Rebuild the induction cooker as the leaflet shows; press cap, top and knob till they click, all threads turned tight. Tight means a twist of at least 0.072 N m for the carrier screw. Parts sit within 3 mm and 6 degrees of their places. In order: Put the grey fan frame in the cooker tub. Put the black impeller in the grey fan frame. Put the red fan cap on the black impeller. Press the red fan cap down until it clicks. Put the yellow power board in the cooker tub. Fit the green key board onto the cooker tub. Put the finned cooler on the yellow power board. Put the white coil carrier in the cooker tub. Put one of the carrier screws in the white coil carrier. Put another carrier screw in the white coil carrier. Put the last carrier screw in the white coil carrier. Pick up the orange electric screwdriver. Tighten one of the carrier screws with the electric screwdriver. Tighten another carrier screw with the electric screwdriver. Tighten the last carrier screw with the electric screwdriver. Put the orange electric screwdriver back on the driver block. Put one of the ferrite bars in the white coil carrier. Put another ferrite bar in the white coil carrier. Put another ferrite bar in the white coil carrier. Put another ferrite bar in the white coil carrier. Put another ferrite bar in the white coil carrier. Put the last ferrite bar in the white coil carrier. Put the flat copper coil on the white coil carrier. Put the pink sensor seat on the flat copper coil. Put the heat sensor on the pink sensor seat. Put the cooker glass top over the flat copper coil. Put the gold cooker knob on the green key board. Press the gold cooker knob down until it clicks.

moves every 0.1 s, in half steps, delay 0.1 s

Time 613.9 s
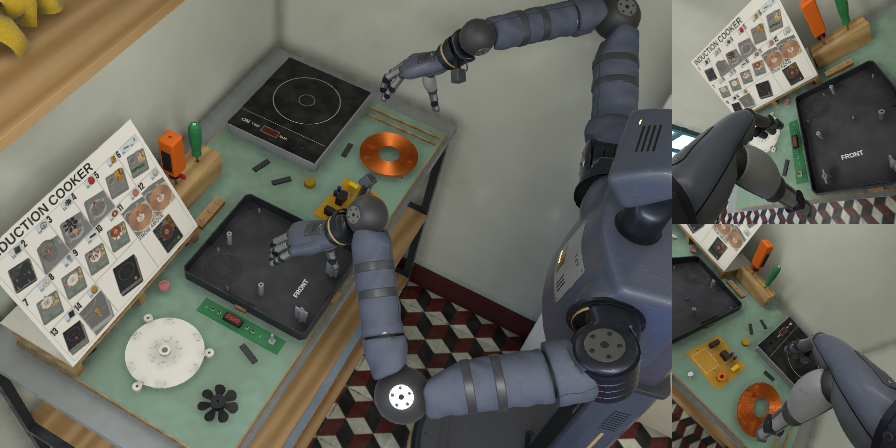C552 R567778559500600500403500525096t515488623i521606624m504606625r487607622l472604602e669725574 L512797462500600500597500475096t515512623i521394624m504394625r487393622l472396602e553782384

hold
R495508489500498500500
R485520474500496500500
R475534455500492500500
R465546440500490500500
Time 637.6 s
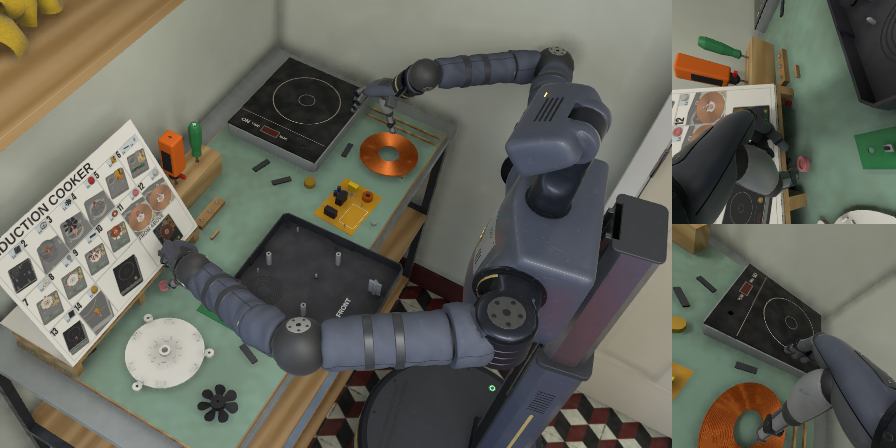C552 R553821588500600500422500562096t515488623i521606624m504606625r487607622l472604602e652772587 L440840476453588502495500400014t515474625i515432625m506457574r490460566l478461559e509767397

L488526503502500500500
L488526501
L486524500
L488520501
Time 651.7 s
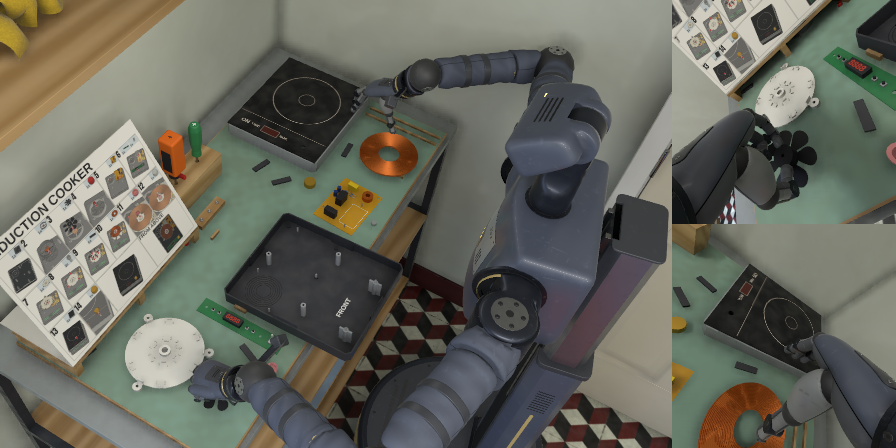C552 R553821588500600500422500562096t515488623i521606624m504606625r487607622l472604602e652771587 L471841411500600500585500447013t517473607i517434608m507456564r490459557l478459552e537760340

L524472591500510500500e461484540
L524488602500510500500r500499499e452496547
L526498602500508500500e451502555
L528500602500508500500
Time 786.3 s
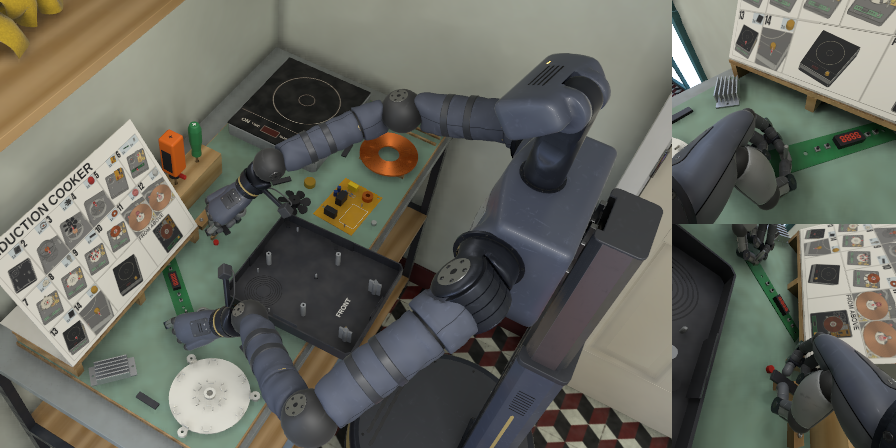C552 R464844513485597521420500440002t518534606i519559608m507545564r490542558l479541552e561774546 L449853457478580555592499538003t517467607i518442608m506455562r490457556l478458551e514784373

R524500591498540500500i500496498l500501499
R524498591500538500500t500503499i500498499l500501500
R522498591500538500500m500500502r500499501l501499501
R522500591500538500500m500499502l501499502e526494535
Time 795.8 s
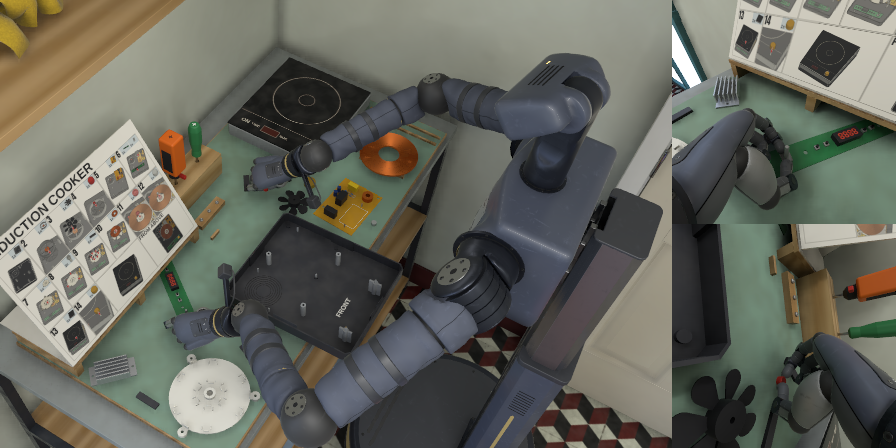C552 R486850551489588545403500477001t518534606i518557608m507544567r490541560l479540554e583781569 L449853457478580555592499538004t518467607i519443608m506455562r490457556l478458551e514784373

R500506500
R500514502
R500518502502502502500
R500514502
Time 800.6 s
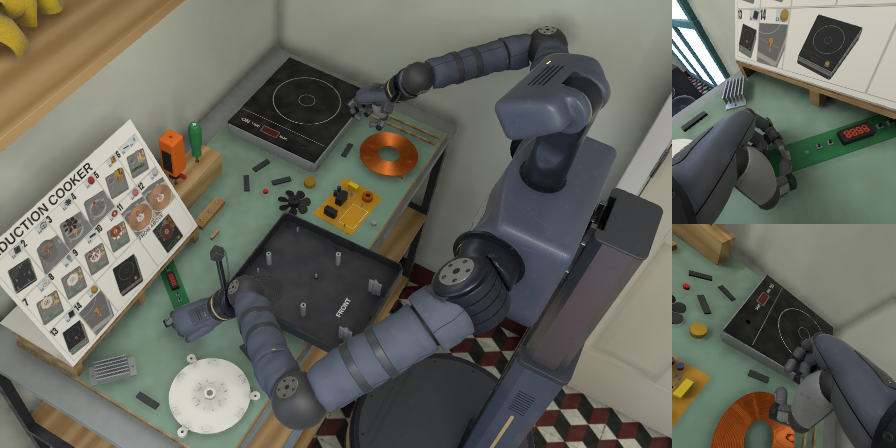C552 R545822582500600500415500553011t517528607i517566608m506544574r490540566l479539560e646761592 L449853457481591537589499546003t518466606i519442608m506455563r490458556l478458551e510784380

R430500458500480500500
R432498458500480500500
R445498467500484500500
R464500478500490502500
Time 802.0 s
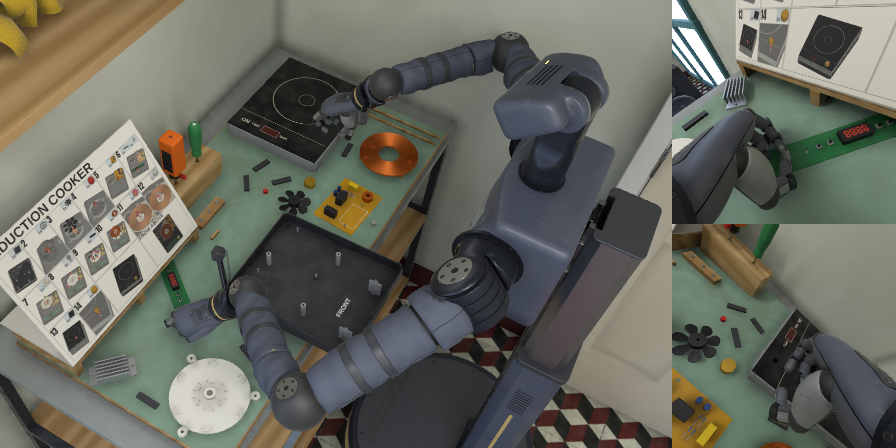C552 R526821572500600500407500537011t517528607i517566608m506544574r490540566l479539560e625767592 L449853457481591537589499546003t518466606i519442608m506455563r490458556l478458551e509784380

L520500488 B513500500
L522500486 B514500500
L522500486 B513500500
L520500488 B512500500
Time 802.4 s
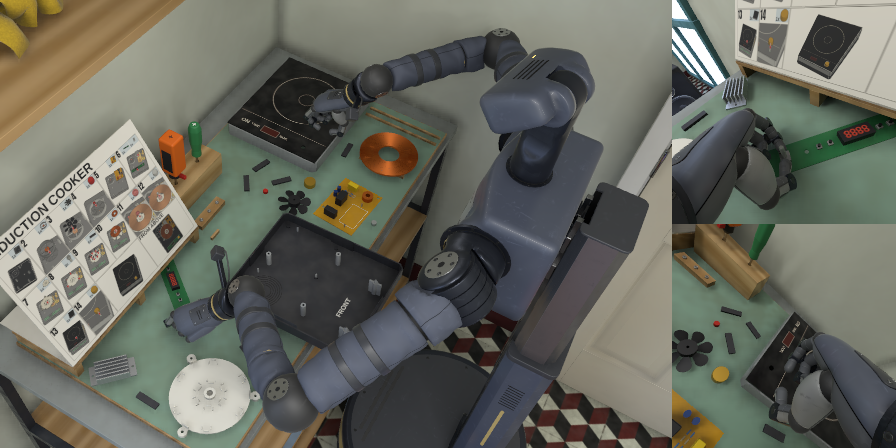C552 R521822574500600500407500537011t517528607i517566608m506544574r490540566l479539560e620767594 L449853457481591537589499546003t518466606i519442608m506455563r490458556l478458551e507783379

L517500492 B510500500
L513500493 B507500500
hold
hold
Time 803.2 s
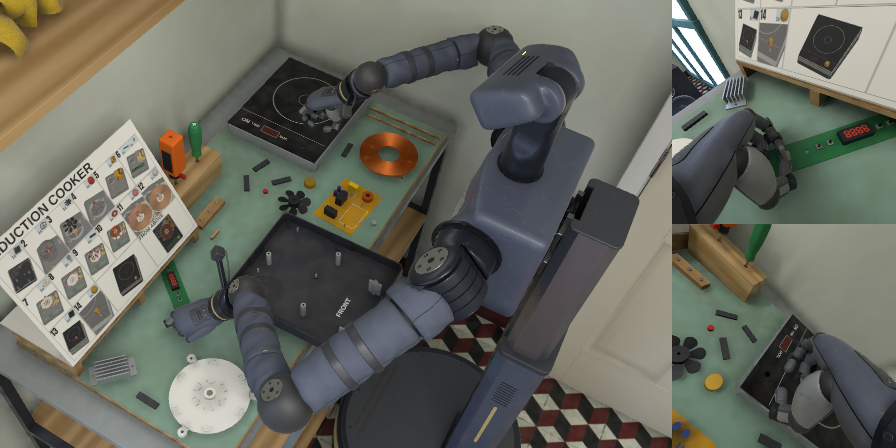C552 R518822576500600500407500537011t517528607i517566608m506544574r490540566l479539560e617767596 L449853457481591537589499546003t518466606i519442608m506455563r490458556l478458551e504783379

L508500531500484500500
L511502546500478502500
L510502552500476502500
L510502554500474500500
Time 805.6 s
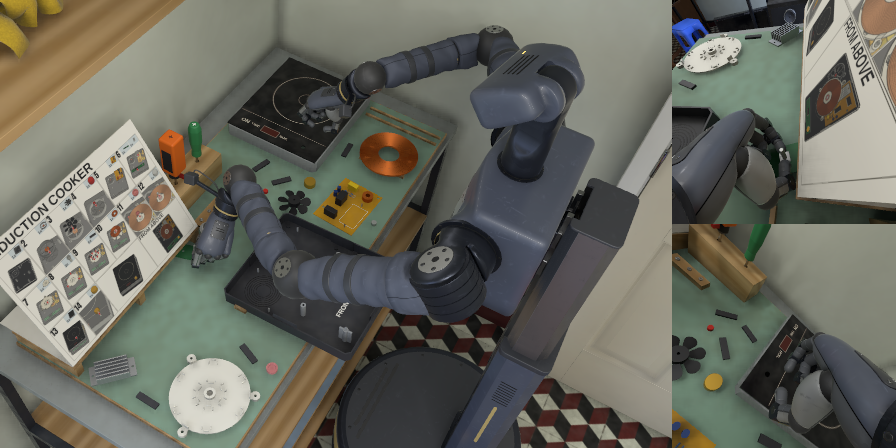C552 R518822576500600500407500537011t517528607i517566608m506544574r490540566l479539560e617767596 L449853500459590514507488599003t516467607i518442608m506455563r490457556l478458551e507794449

L502502498500496500500
hold
hold
L508502501500496500500
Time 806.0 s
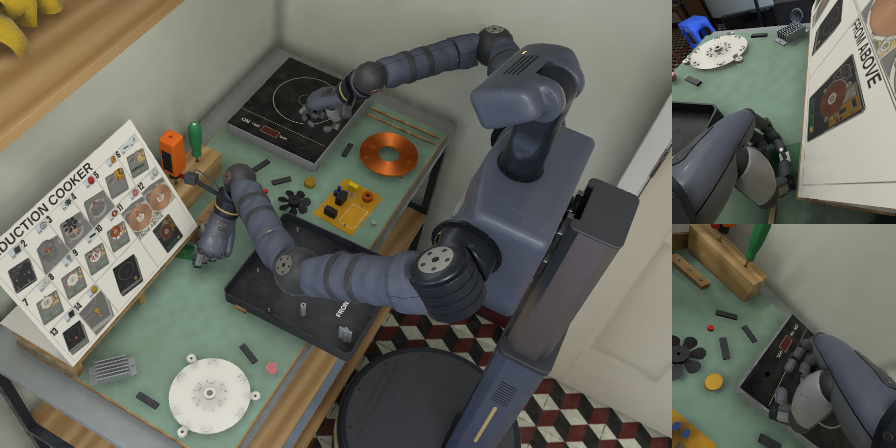C552 R518822576500600500407500537011t517528607i517566608m506544574r490540566l479539560e617767596 L450853500458590513504488599003t516467607i518442608m506455563r490457556l478458551e508794451

L514502502500492500500
L520502504500490500500
L520502504500490500500
L520502502500492500500
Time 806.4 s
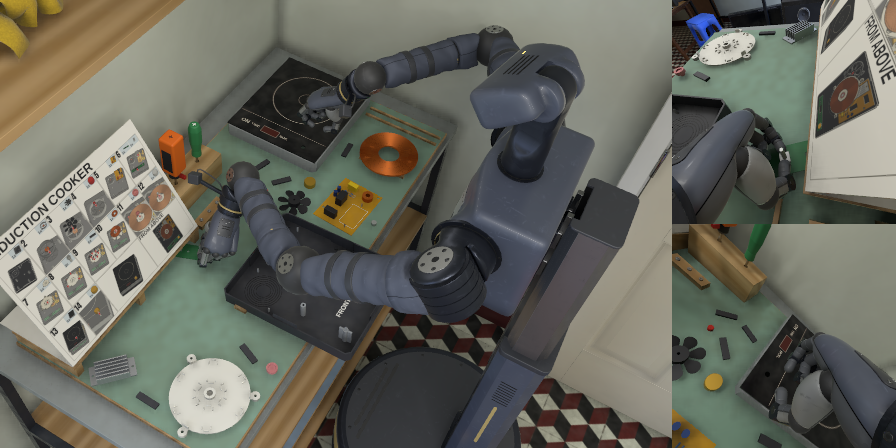C552 R518822576500600500407500537011t517528607i517566608m506544574r490540566l479539560e617767596 L453853500458590510499488599003t516467607i518442608m506455563r490457556l478458551e509794452

L520502502500492500500
L520502502500492500500
L520500504500492498500
L520500504500492498500t504485492
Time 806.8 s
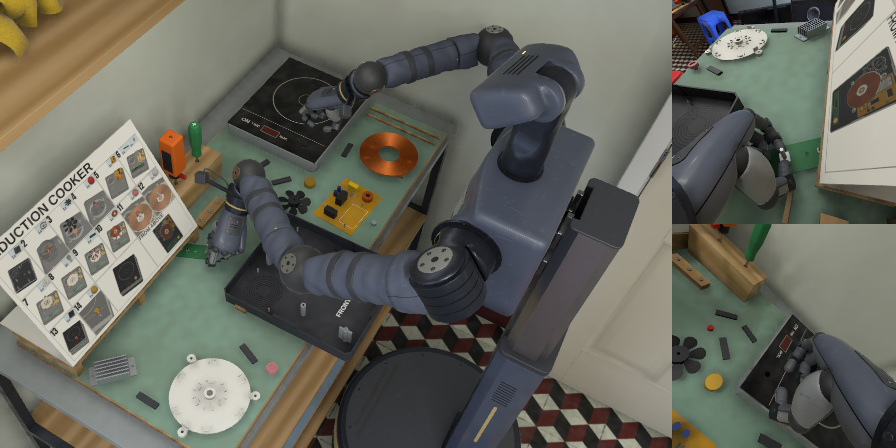C552 R518822576500600500407500537011t517528607i517566608m506544574r490540566l479539560e617767596 L457853501457590508494488599003t516467607i518442608m506455563r490457556l478458551e510795453

L520502504500492500500
L515502506502492500500
L511502505500492500500
L506502503500494500500e511504513
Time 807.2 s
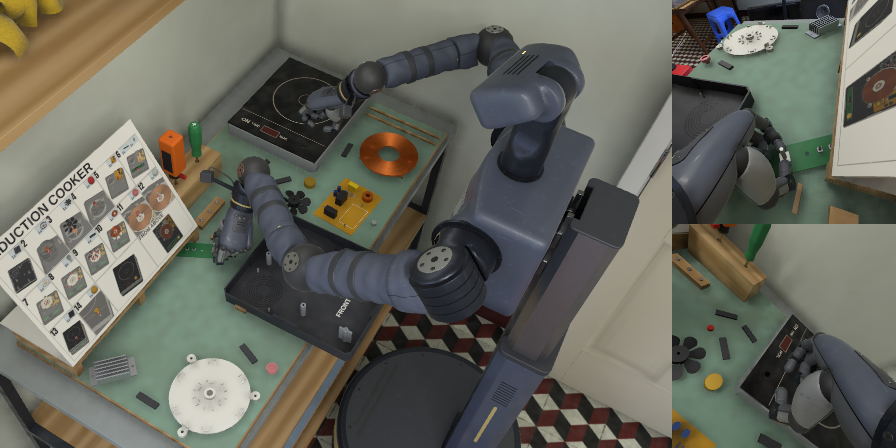C552 R518822576500600500407500537011t517528607i517566608m506544574r490540566l479539560e617767596 L460853502457590506489488599003t517467607i518442608m506455563r490457556l478458551e512796455

hold
hold
hold
L498502496500506500500
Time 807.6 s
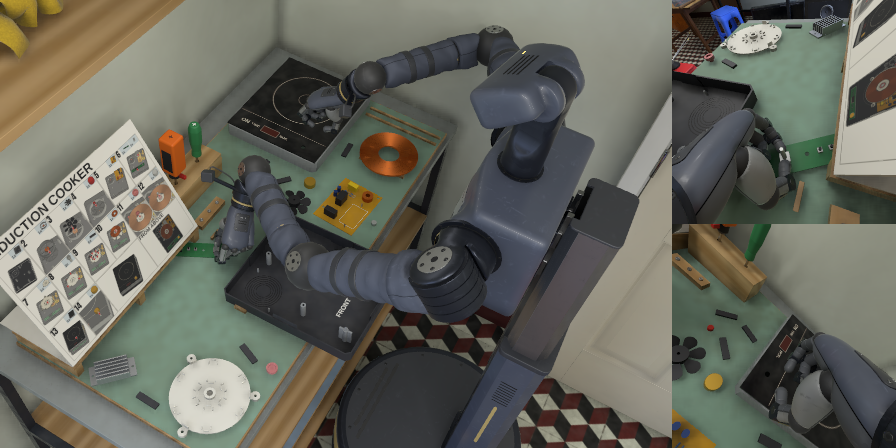C552 R518822576500600500407500537011t517528607i517566608m506544574r490540566l479539560e617767596 L461853502457590505487488598003t516467607i518442608m506455563r490457556l478458551e513796456

L495502491500516500500
L491502487500526500500
L488500482500532500500
L486500482500536500500
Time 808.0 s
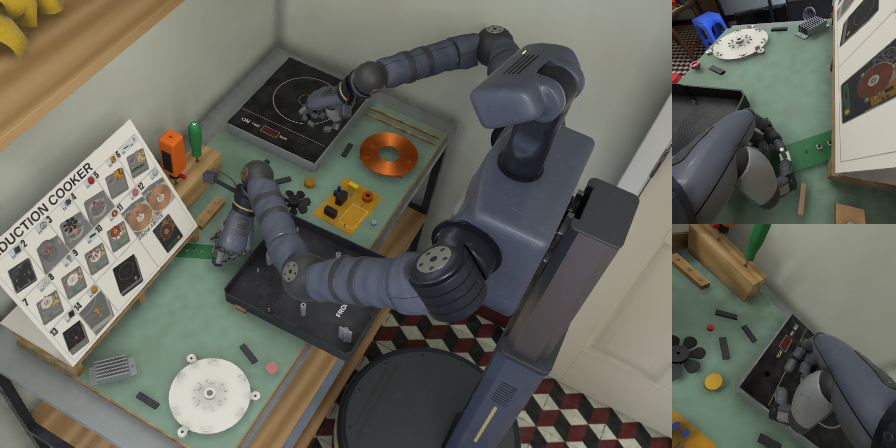C552 R518822576500600500407500537011t517528607i517566608m506544574r490540566l479539560e617767596 L460853501457590510498488599003t518467607i518442608m506455563r490457556l478458551e512798451

L488500484502536500500
L491500487502532500500
L489500489500528500500
L478500495
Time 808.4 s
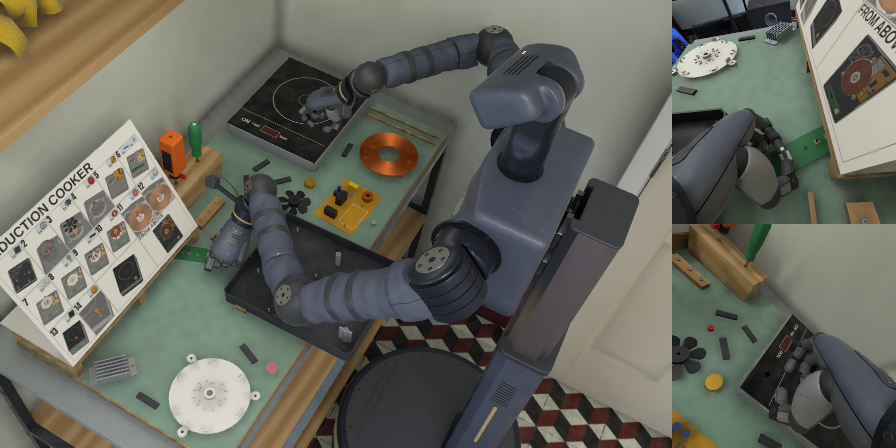C552 R518822576500600500407500537011t517528607i517566608m506544574r490540566l479539560e617767596 L458853498461590521523488597003t520467607i518443608m506455563r490457556l478458551e509801439

L468500502
L461500506500496500500
L461500506500494500500e489480523
L469500506500492500500
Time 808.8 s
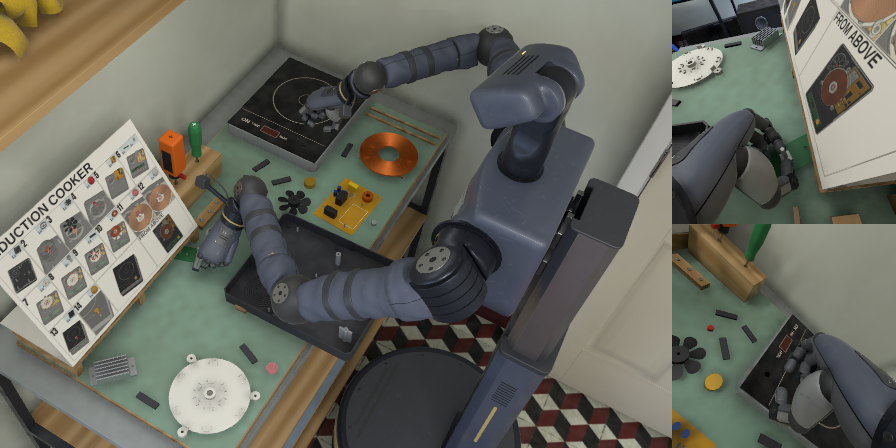C552 R518822576500600500407500537011t517528607i517566608m506544574r490540566l479539560e617767596 L451853498463590522528488595003t520467607i518443608m506455563r490457556l478458551e507800439

L477500505500488500500
L495500507502480500500
L511500509502472500500
L519500512500468500500
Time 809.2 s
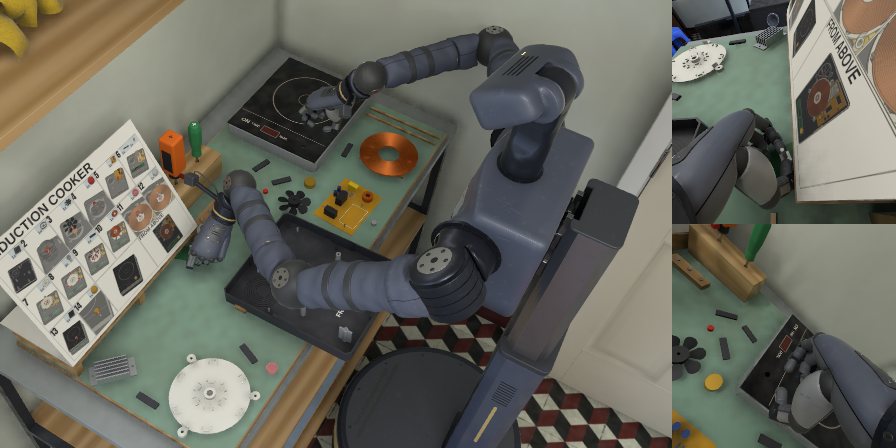C552 R518822576500600500407500537011t517528607i517566608m506544574r490540566l479539560e617767596 L447853499461590519519488597003t519467607i518443608m506455563r490457556l478458551e507796445

L519500510498468500500
L519500508500474500500
L520500504500482500500
L520500502500488500500
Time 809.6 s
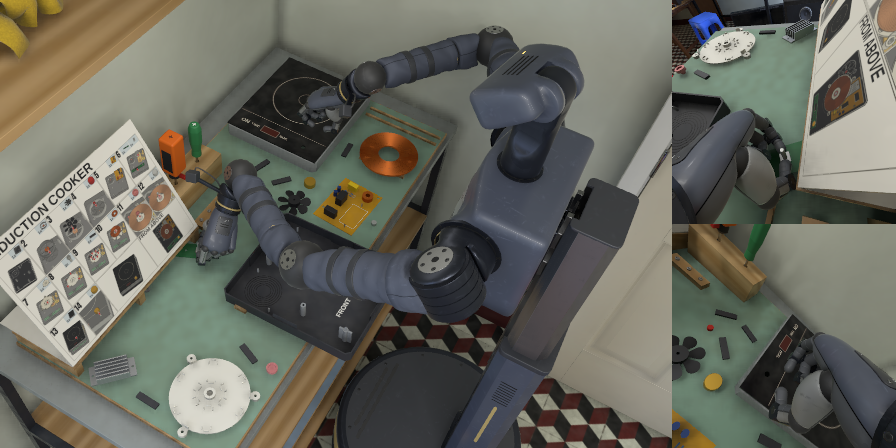C552 R518822576500600500407500537011t517528607i517566608m506544574r490540566l479539560e617767596 L451853502457590510497488599003t517467607i518442608m506455563r490457556l478458551e510794455

L522500501500490500500
L522500503500490500500
L522500503500492500500e502498504
L520500502500494500500e500498502
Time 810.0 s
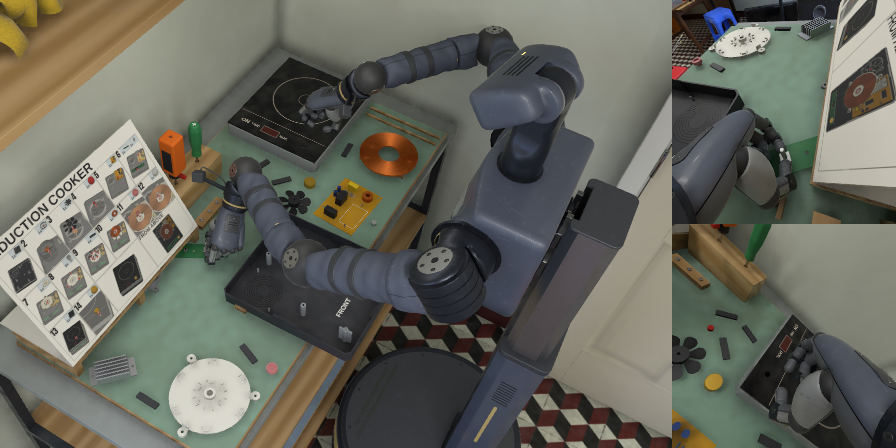C552 R518822576500600500407500537011t517528607i517566608m506544574r490540566l479539560e617767596 L455853502457590507490488599003t517467607i518442608m506455563r490457556l478458551e512795457

L518500502500494500500
L518500502500494498500
L516500502500494498500e512510503
Le512510503
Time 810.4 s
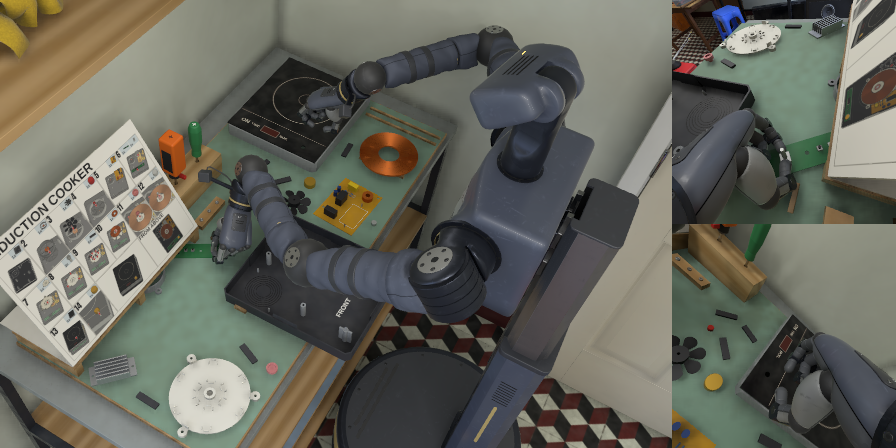C552 R518822576500600500407500537011t517528607i517566608m506544574r490540566l479539560e617767596 L460853503457590505486488598003t517467607i518442608m506455563r490457556l478458551e512795457

hold
hold
hold
hold
L500502500496502500500
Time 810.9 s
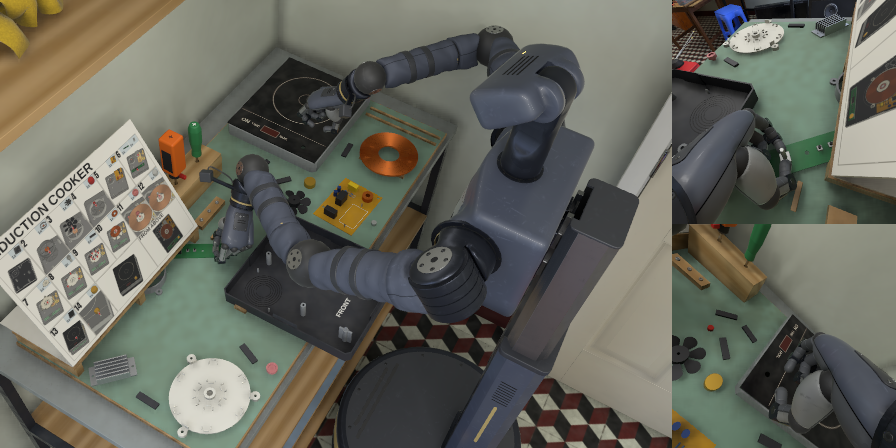C552 R518822576500600500407500537011t517528607i517566608m506544574r490540566l479539560e617767596 L460853503457590504485488598003t517467607i518442608m506455563r490457556l478458551e514796458

L500502498492506499500
L498502498488508499500e495484509
L496504498486510498500
L496504498488508499500e496482514
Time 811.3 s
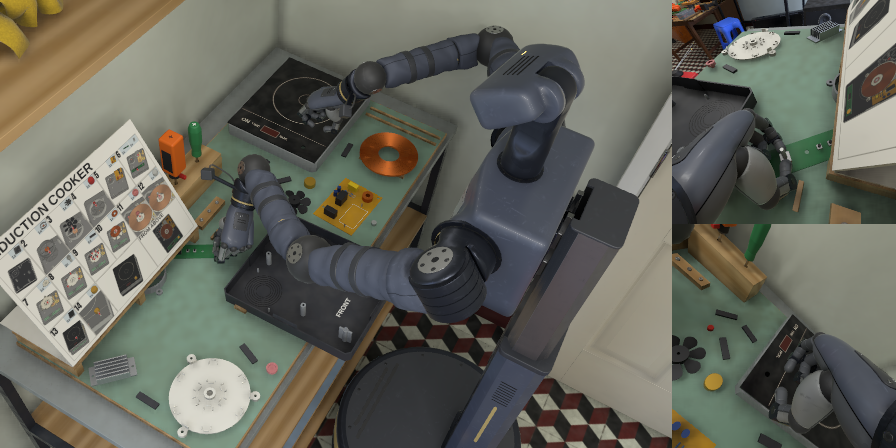C552 R518822576500600500407500537011t517528607i517566608m506544574r490540566l479539560e617767596 L460853502458591500489495599003t518467607i518442608m506455563r490457556l478458551e513794459

L498504498492506499500t501488494i502511494
Lt500496498i501504498
L498504498498502500500t500501500i500499500
Lt500502500i500498500
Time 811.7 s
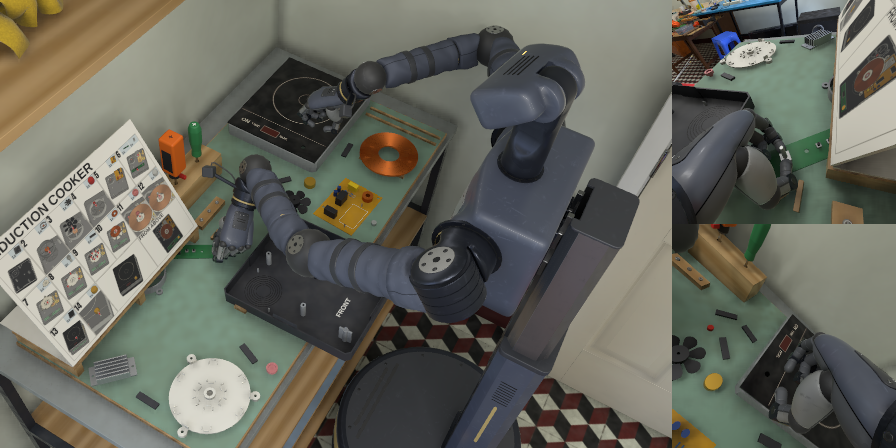C552 R518822576500600500407500537011t517528607i517566608m506544574r490540566l479539560e617767596 L460853502458591497493500600003t519467607i518442608m506455563r490457556l478458551e513792461

Lt499504502i499496500
Lt499505501i499495500
Lt499507500i499491500m500501505r500502504l501502503
Lt499507500i499492500m500502507r500501504l500501502
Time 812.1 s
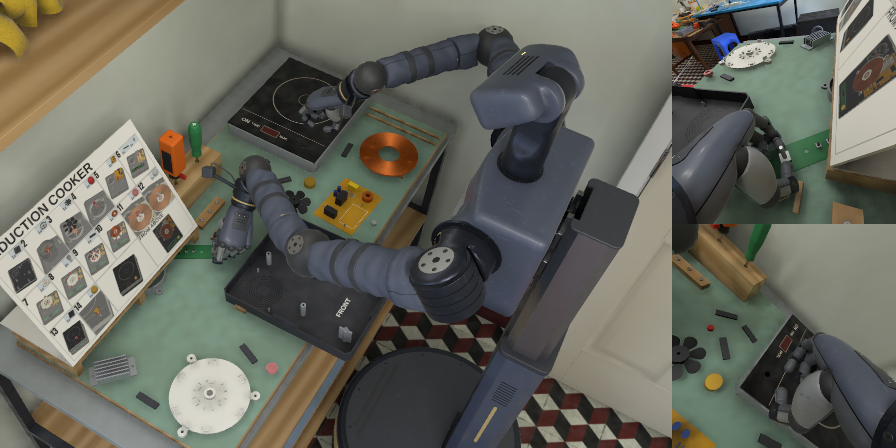C552 R518822576500600500407500537011t517528607i517566608m506544574r490540566l479539560e617767596 L460854502458591497493500600008t518470607i518439608m506455563r490457556l478458551e513792461

Lt498507500m500502507r500502507l500502505
Lm500500506
Lt500501500i500501499m500500505r500501505l501501505
Lt501495500i501507498m500500501r500500502l501500502
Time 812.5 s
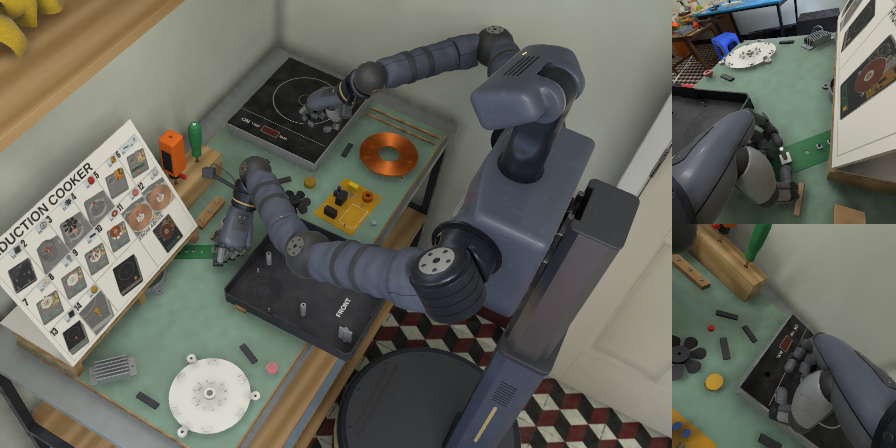C552 R518821576500600500407500537011t517528607i517566608m506544574r490540566l479539560e617767596 L460854501458591497493500600016t516474605i517431608m506457571r490460563l478461556e513792460

Lt502490498i502512496m500500497r500499498l501499499
Lt501487496i502513495m500500497r500500497
Lt500503501i499496502m500500502r500500502l500500502
Lt500507502i499492503m500500502r500500502l500501503
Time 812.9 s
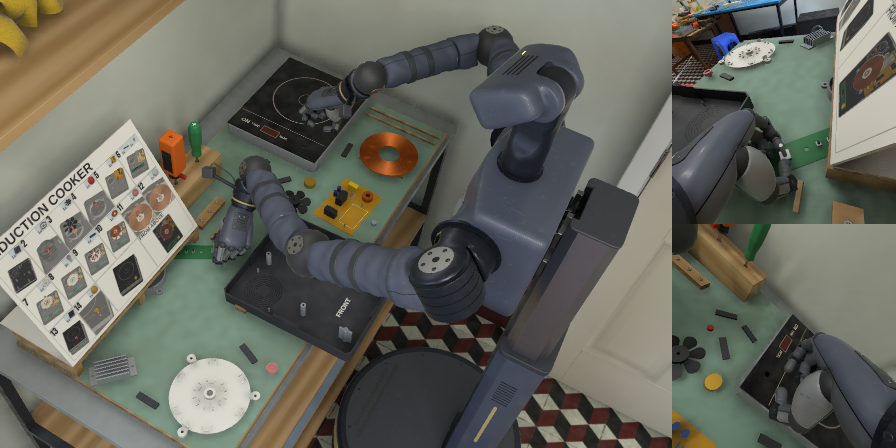C552 R518822576500600500407500537011t517528607i517566608m506544574r490540566l479539560e617767596 L460854502458591497494500600003t518467604i518440605m506457571r490460563l479460557e513792461

Lt500508502i499491503m500500502r500500502
Lt500506502i500496501m500500502r500500501
Li499499501
L498498502
L498482500500504500500t500504501e485494486
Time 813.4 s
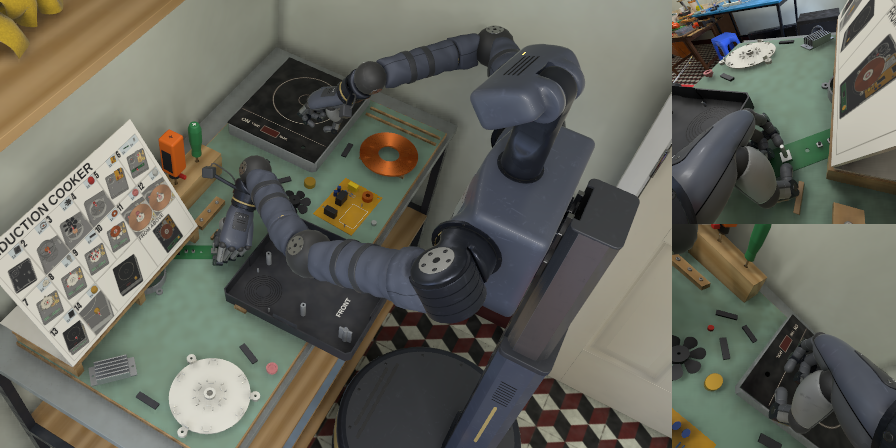C552 R518821576500600500407500537011t517528607i517566608m506544574r490540566l479539560e617767596 L460854502458591497494500600013t517472606i517432608m506457574r490460566l478461560e513792461

L498466498500508500500e473494469
L495456489500514500500t500499500i500501499e469498458
L492458483500518500500
L482472468500526502500t500497499
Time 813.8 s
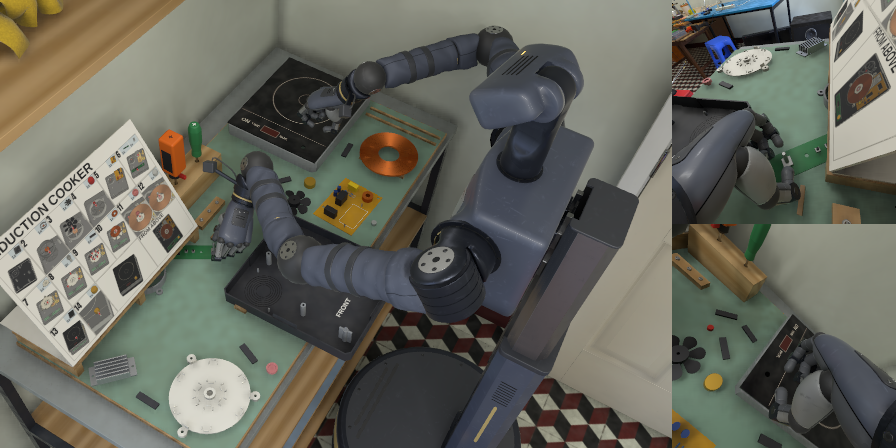C552 R518822576500600499407500537011t517528607i517566608m506544574r490540566l479539560e617767596 L459848501458591500500500600016t517476607i517432608m506457575r490460566l479461560e508792455

L473488455500532502500i500501500
L466498446502536502500
L464500445502538502500
L462502443502536504500e473492404
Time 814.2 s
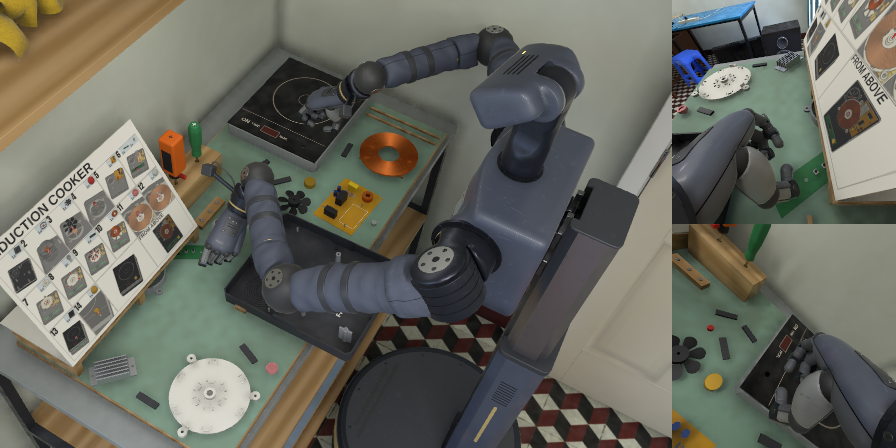C552 R518822576500600500407500537011t517528607i517566608m506544574r490540566l479539560e617767596 L454844493457590510522500598013t517473606i517433608m506457575r490460566l479461560e502793438

L462506445502536504500e479488407
L458516447502534504500e486488412
L456524447502532504500e493490419
L456526447504530504500e497490423
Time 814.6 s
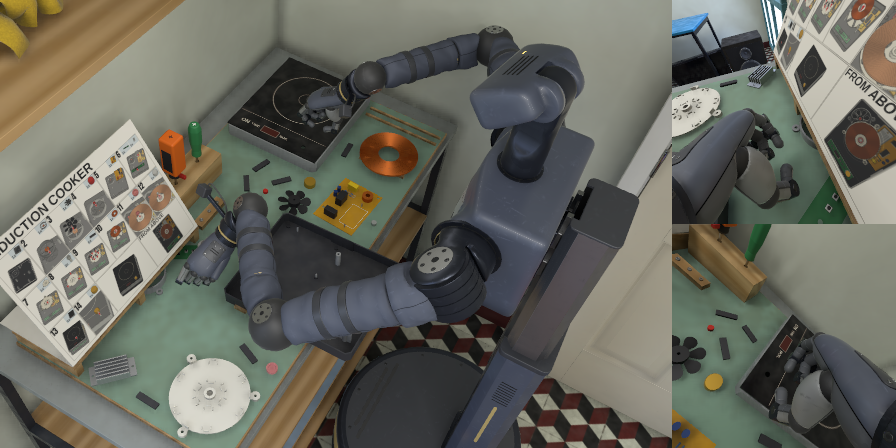C552 R518822576500600500407500537011t517528607i517566608m506544574r490540566l479539560e617767596 L446845482459589522547500588012t517473606i517433608m506457575r490460566l479461560e498791418

L457526451504528504500e500488430
L464522460504524502500
L473516469502518502500
L486508482
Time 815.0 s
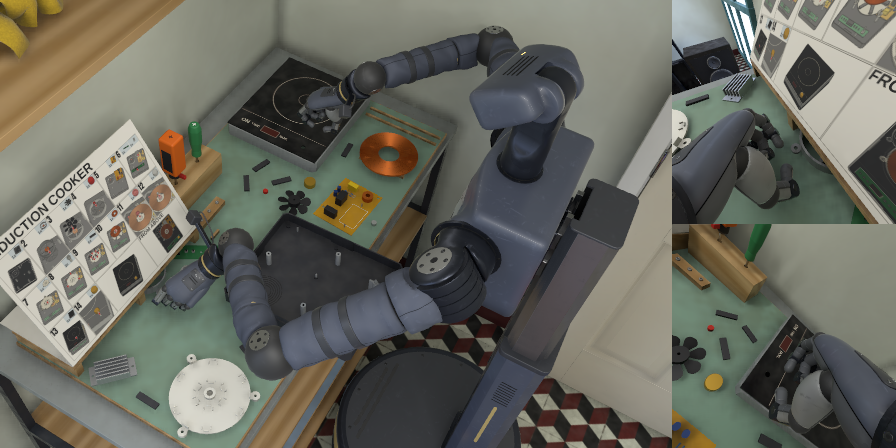C552 R518822576500600500407500537011t517528607i517566608m506544574r490540566l479539560e617767596 L438850473462587531562500578012t517473606i517433608m506457575r490460566l479461560e498789404

L495502493
L500500500500500500500
L500500500
L498500502
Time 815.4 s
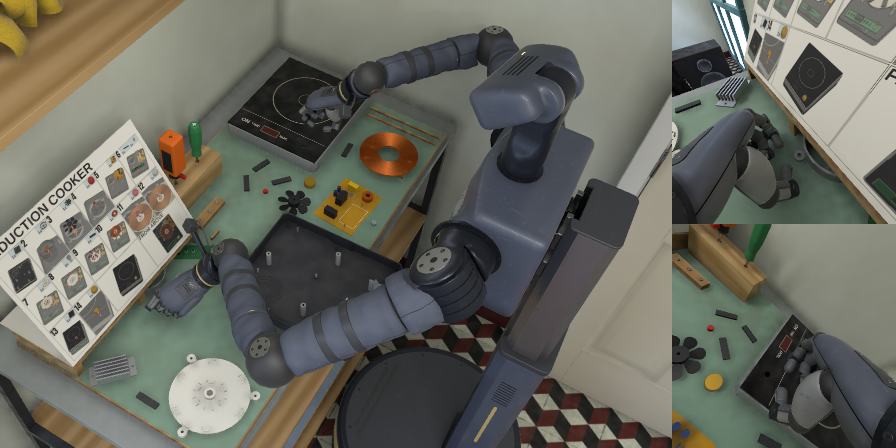C552 R518822576500600500407500537011t517528607i517566608m506544574r490540566l479539560e617767596 L436852470463587533567500574012t517473606i517433608m506457575r490460566l479461560e498789401

L491504507
L484510516
L482512518
L486508516
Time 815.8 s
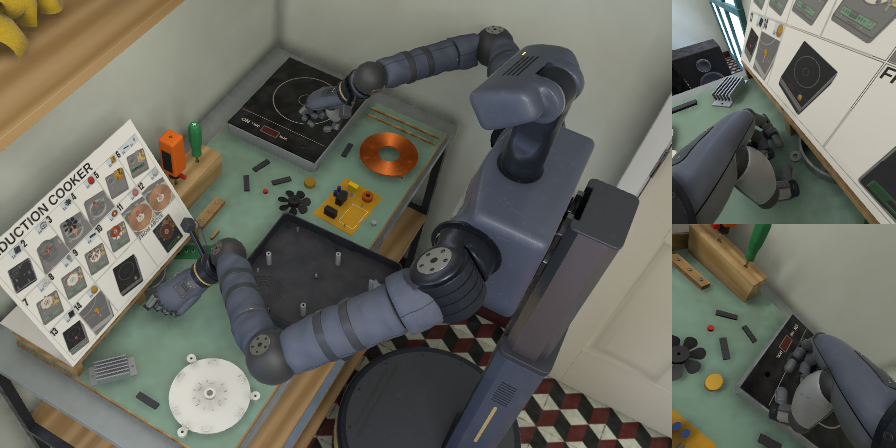C552 R518822576500600500407500537011t517528607i517566608m506544574r490540566l479539560e617767596 L434853471463587533567500574012t517473606i517433608m506457575r490460566l479461560e498789403

L493504509
L498502504
hold
Lt500497500i500504500
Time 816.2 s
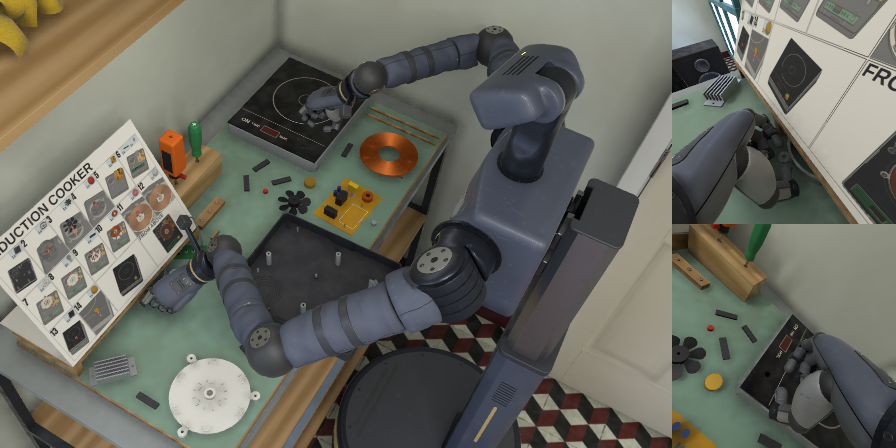C552 R518822576500600500407500537011t517528607i517566608m506544574r490540566l479539560e617767596 L432854474463587533567500574012t517472606i517433608m506457575r490460566l479461560e498790406

Li500505500
Lt500496500
Li500505500
Lt500498500i500505500
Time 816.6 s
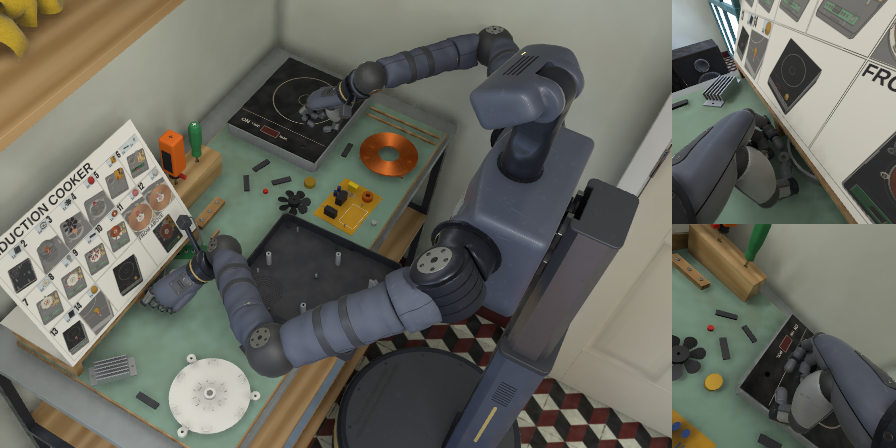C552 R518822576500600500407500537011t517528607i517566608m506544574r490540566l479539560e617767596 L432854474463587533567500574008t517470606i518437608m506457575r490460566l479461560e498790406

Lt500498500i501505500
Lt500497500i501505500
Lt500501500i500501500
Lt500498499i500503498m500500498r500500499l500500499
Lt500497498m500500497r500500497l501500497
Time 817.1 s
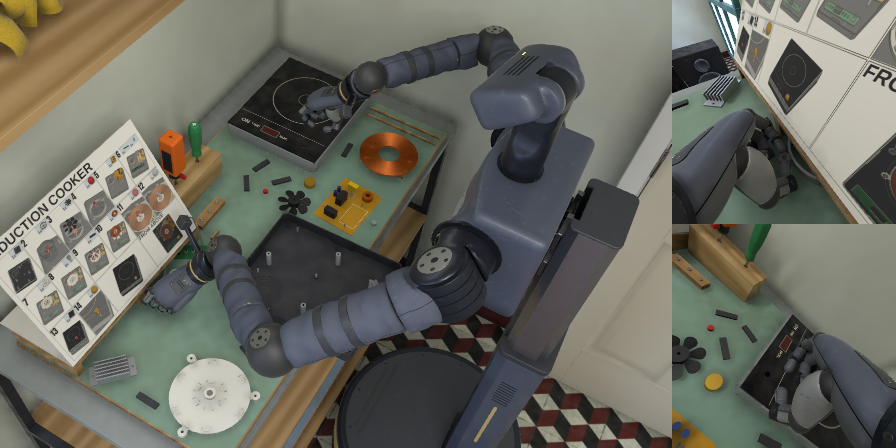C552 R518822576500600500407500537011t517528607i517566608m506544574r490540566l479539560e617767596 L432854473463587533567500574004t517468606i518442608m506457574r490460566l478461560e498790406

Lt501496498i501504498m500500497
Lm500500497r500500497l501500497
Lt500497499m500500497r500499498l500499498
Lr500499498
hold
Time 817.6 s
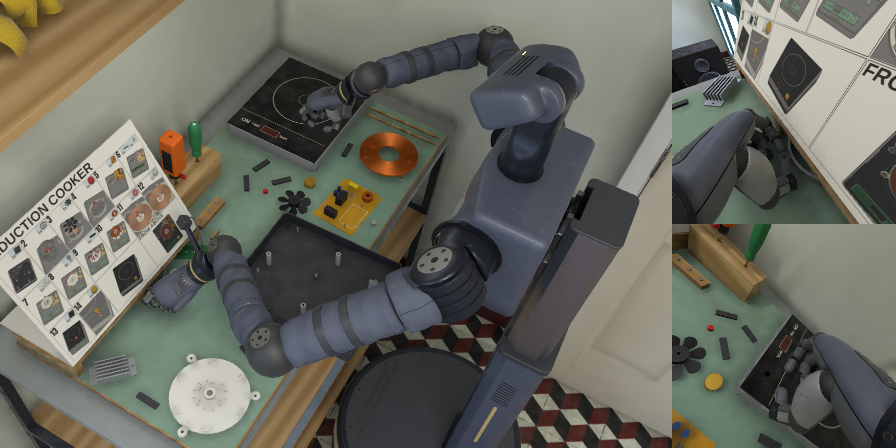C552 R518822576500600500407500537011t517528607i517566608m506544574r490540566l479539560e617767596 L432854474463587533567500574003t518467606i519441608m507457570r490460562l479461556e498790406

L502502498t500496498i501506497m500499498r500499498l500499499
L511502493
L520502488498502498500t500495498i501507497m500500497r500499498l500499498
L526500485
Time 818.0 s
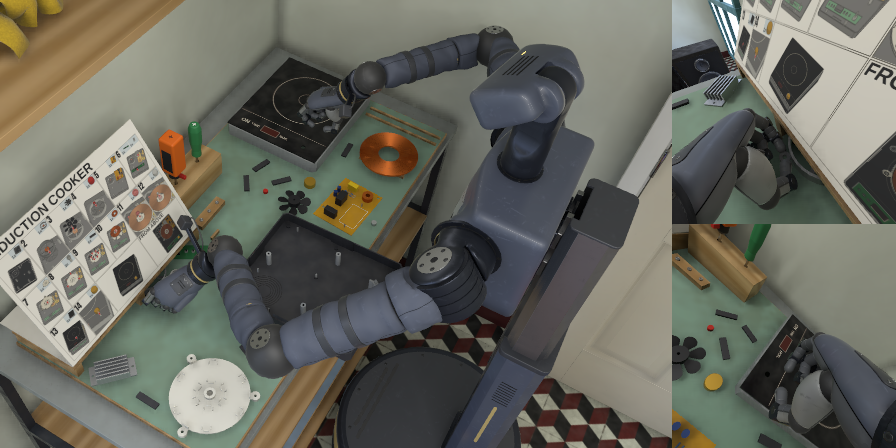C552 R518822576500600500407500537011t517528607i517566608m506544574r490540566l479539560e617767596 L433854473463587533567500574003t518467606i519442608m507456567r490458560l478459554e498790405

L528500481498502498500t500493497i501508497m500500497r500499497l500500498
L528500481496504498500
L528500481495504495500i501506497m500499498l500499498e501490476
L531500475495506493500t500494497e499486472
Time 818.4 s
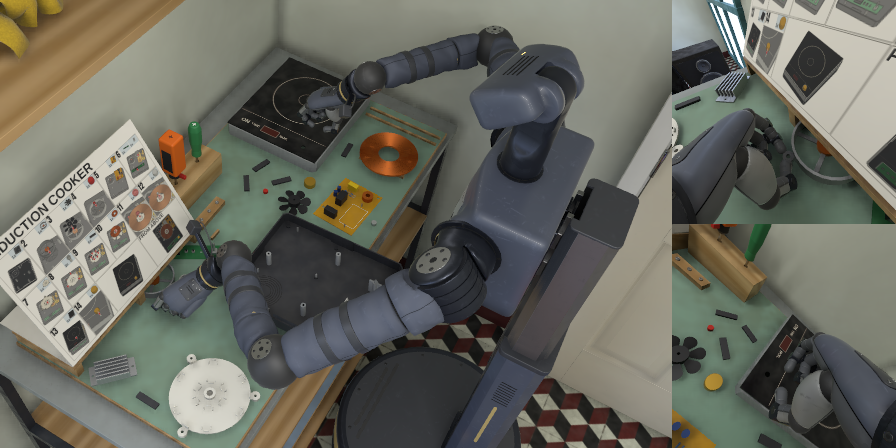C552 R518822576500600500407500537011t517528607i517566608m506544574r490540566l479539560e617767596 L438854470465588533568500573002t518467607i518443608m507456565r490457558l478459552e499790400

L534500472493510493500t500497498i501503498
L534500466491514491500t500499500i500501500m500500501r500500501l501501501
L534500464491514491500t500499500i500501500
L528498471493512493500t500498502i500502502m500501511r500503509l501503508
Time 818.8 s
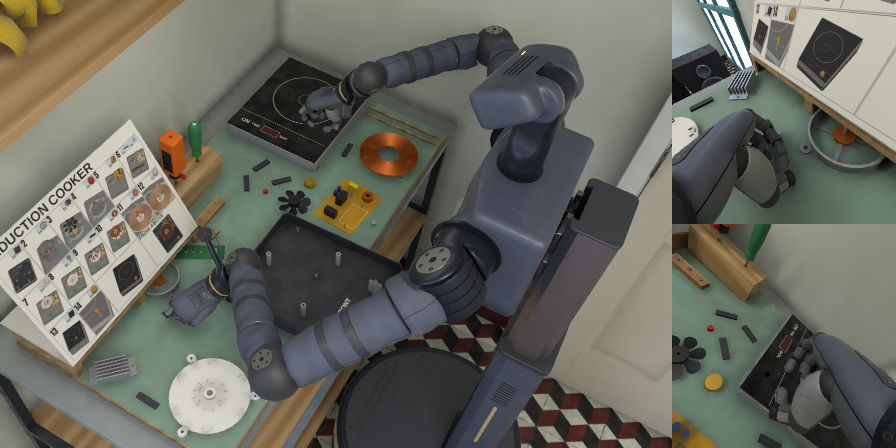C552 R518822576500600500407500537011t517528607i517566608m506544574r490540566l479539560e617767596 L446854464472591530573500568000t518463605i519447606m507455563r490457557l478458551e499787393

L514500485t499497502
Lt500497501l500501506
Lt500496500
L500500500t500501499
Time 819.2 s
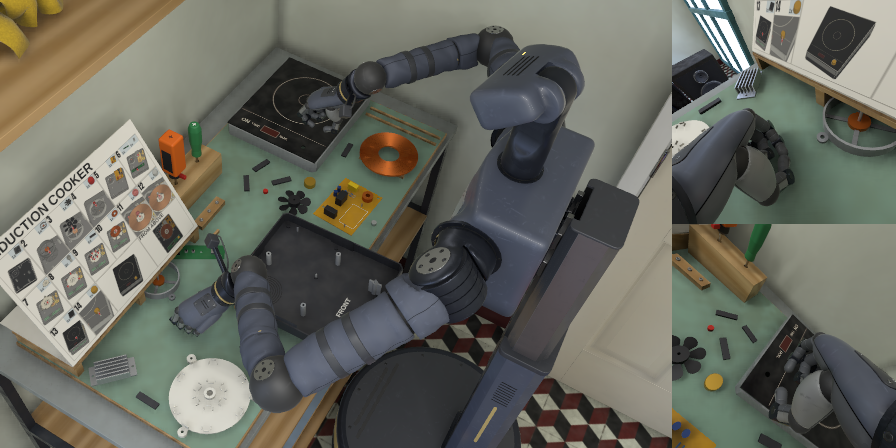C552 R518822576500600500407500537011t517528607i517566608m506544574r490540566l479539560e617767596 L450854460476593528577500564000t518460606i519448608m507457574r490460565l479461559e500786389

Lt500505500i499496500
Lt500509501i499489500
Lt500511501i498486499
Lt500510501i499488499
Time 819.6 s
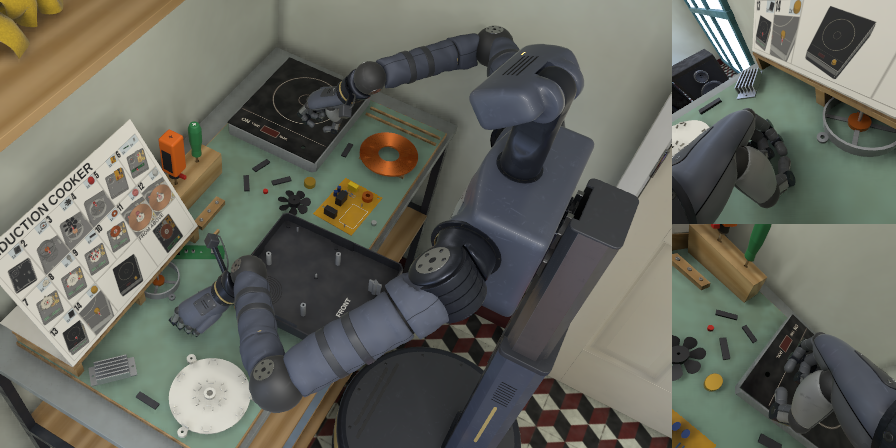C552 R518822576500600500407500537011t517528607i517566608m506544574r490540566l479539560e617767596 L450854460476593528577500564000t518464606i519444608m507456574r490460566l479461560e500786388

Lt499508501i499495500
Lt500505500
hold
L496500504
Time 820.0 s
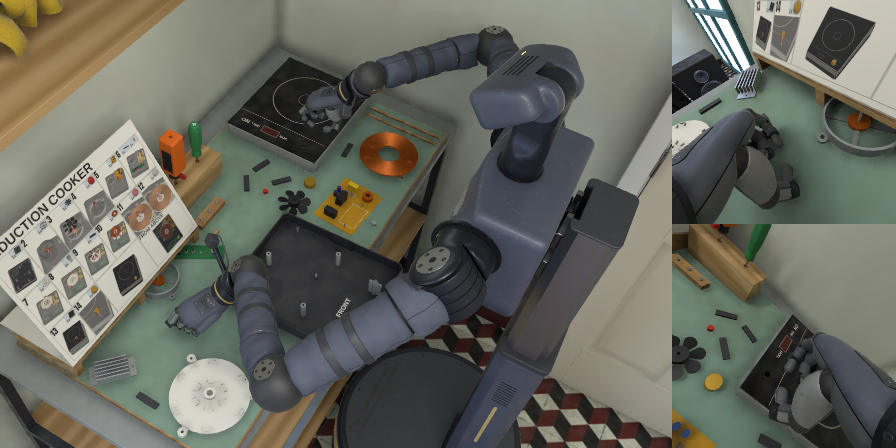C552 R518822576500600500407500537011t517528607i517566608m506544574r490540566l479539560e617767596 L450854460476593528577500564014t517474607i517433608m507456574r490460566l479461560e500786388

L486496513496500498500t499500499i500501499
L477494522493500495500t500496499i501504499m500500498r500499499l500500498
L473492525493498493500t500495499i501504499m500500497r500500497l501500497
L473492525493498493500t500500501i500499500m499500500r500500499l501500500
